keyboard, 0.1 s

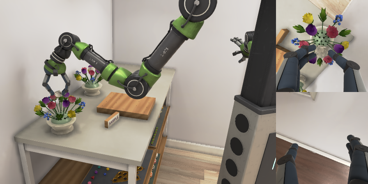R 633 309 1455, -5 22 97, -39 -90 18, 126, tips 0 -75 146, 12 74 147, -12 74 147. L -349 423 977, 1 100 0, -97 0 -24, 31, tips 0 24 146, 12 -24 146, -12 -23 146. Base. Camera 1471, 1 39 92, 100 -3 0

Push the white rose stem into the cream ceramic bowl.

L> f6 x15
